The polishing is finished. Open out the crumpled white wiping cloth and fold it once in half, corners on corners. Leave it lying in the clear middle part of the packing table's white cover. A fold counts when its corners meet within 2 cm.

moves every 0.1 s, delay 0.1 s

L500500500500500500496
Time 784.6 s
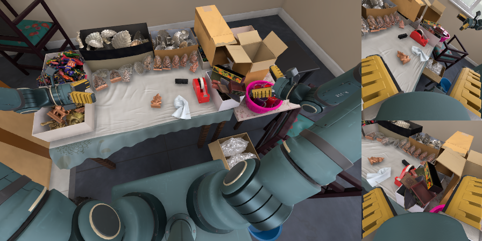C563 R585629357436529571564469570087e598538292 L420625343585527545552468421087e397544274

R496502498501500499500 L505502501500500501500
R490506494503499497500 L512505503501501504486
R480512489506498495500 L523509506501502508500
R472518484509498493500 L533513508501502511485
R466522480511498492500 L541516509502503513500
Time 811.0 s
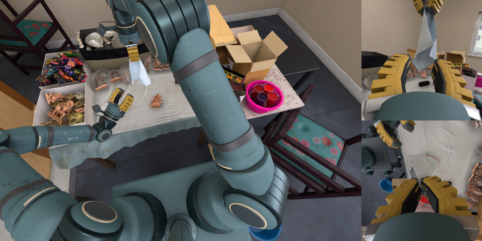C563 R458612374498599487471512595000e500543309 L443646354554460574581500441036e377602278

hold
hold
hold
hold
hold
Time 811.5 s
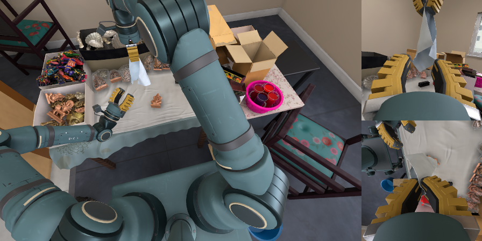C563 R458612374498599486471513595000e500543310 L443646354554459574581500441036e377602278

hold
hold
hold
hold
hold
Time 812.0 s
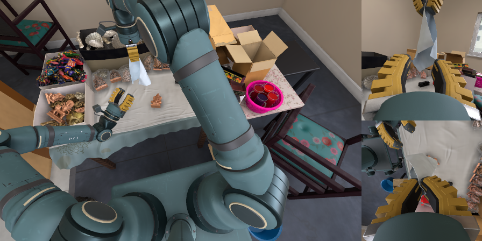C563 R458612374498599486471513595000e500543310 L443646354554459574581500441036e377602278

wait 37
R500500500500506500500 L500498500498498499497
R500500500500512500500 L499495501497495498500
R500500500500516501500 L499494501496494498500
R500500500500516501500 L499494501496494498497
R500500500500515500500 L499494501496494498500
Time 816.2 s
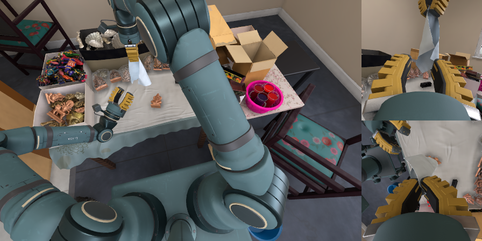C563 R459612374495599487487512598000e500543309 L443644354548462579584496446033e377601277

R499500500500515500500 L499495501497494498500
R499500500500515500500 L499495501497494498500
R500500500500515500500 L499494501496494498497
R501500500500515500500 L499494501496494499500
R500500500500516500500 L499494501496494498497
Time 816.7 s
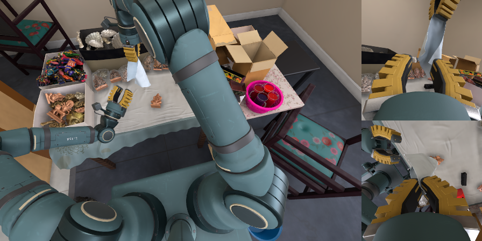C563 R458612374492599489514512598000e500542308 L442641355538466586589489456032e376600275

R500500500500516500500 L499495501496494498500
R500500500500514500500 L499495501496495498500
R500499500500509500500
hold
L500500500500499500500
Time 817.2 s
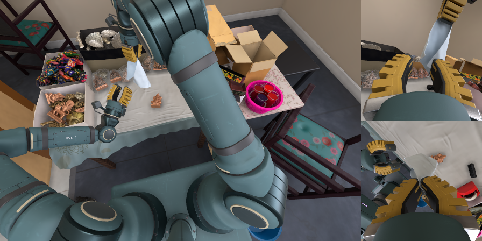C563 R458612374490599490535513593000e499540306 L442639355531470590592485463031e375598274

hold
hold
hold
hold
hold
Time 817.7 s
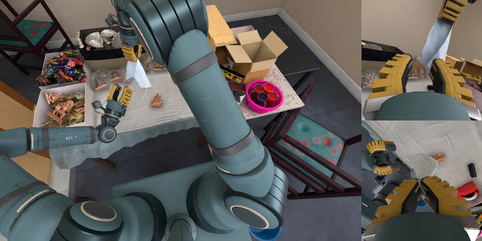C563 R458612374490599490535513593000e499540306 L442639355530470590592485464031e375598274

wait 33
L503498506
L505496512
L506495516
L506495515
L505495514
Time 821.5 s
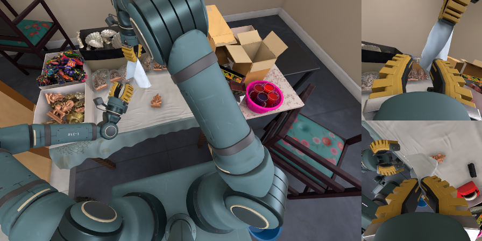C563 R458612374490599490535513593000e499540306 L443637359530470590592485464031e377598277

L505495514
L504495514
L505496513500500500469
L503497510
L501499505
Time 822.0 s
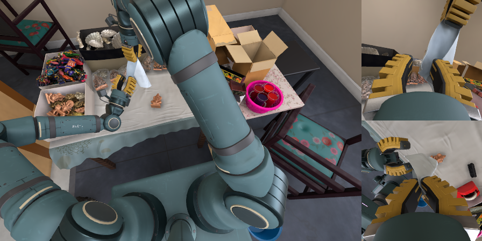C563 R458612374490599490535513593000e499540306 L446635367530470590592485464031e380597282

L500499502
L501499502
hold
hold
hold
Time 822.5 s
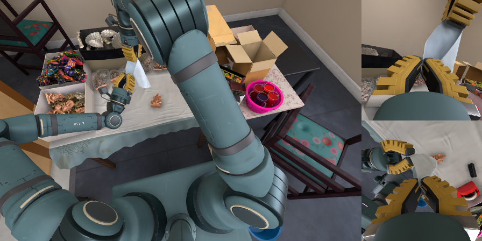C563 R458612374490599490535513593000e499540306 L447635368530470590592485464000e380597283

hold
hold
hold
hold
hold
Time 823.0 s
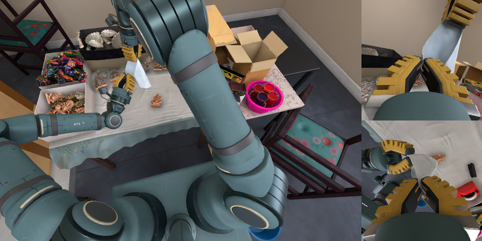C563 R458612374490599490535513593000e499540306 L447634368530470590592485464000e380597283

hold
hold
hold
hold
hold
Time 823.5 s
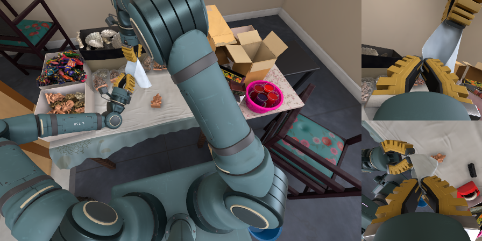C563 R458612374490599490535513593000e499540306 L447634368530470590592485464000e380597283

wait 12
R499504497501498503500 L496500497495505505500
R497507493503495506500 L492501493491509509500
R497508490504493507500 L488501490489511512500
R497509490504493508500 L489501490488511512500
R497510492504493508500 L488501491488511512500
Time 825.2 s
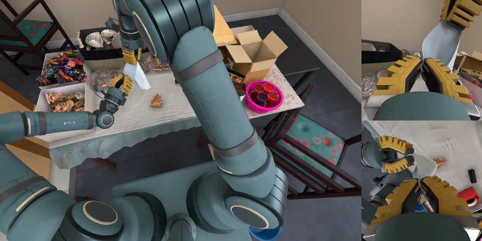C563 R458615372484598493529511595000e501538305 L444635366542482589589491456000e379587279

R497509492504494508500 L489501491488511512500
R496509491503494508500 L489501491488511512500
R497509491503494507500 L490502491488511511500
R497511491504493507500 L490502492488511511500
R496511491504493508500 L490502491489511512500
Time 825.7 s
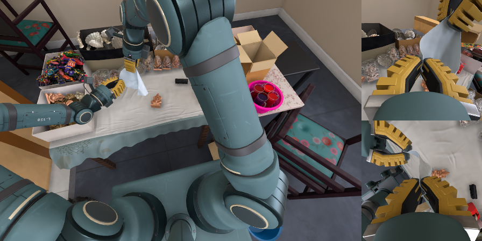C563 R456620367471596497516508598000e506534304 L438635361559511580580498441000e381568273

R496511491504493508500 L490502491490512512500
R497512491504493508500 L490504491490512512500
R496514490504493508500 L490504491492512513500
R496514491503494508500 L490504491495513514500
R495516490504493508500 L490505490496514514500
